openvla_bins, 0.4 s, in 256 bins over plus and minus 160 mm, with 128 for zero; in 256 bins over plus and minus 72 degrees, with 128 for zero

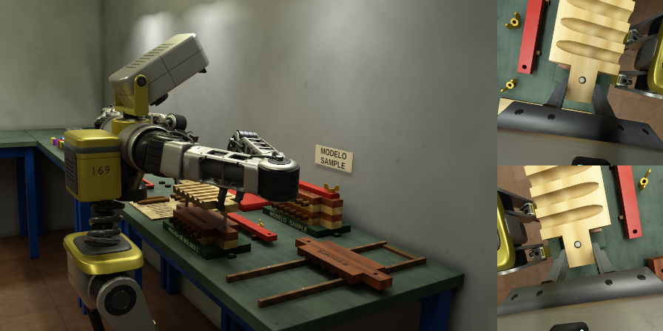R -57 111 1420, -23 83 50, 85 -8 52, 44. L -214 58 1666, 17 97 -15, -85 7 -52, 44. Base. Camera 1400, 3 -98 -19

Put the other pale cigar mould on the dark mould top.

127 135 129 128 128 128 69 128 135 129 128 128 128 69 128 128 128
